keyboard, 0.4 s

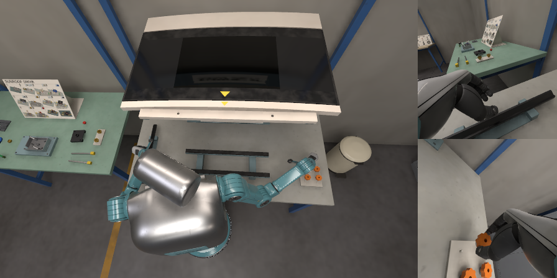R 507 1241 412, 20 98 -7, 67 -8 74, 17, tips 15 24 125, 15 67 126, 6 44 63. L -522 1206 537, 3 85 53, 100 1 -7, 23, tips 15 -28 124, 22 -66 125, 4 -65 126. Base. Camera 1336, -7 90 43, 100 8 0

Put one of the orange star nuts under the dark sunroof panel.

R> r42 w23 k7 q4 l15 x15
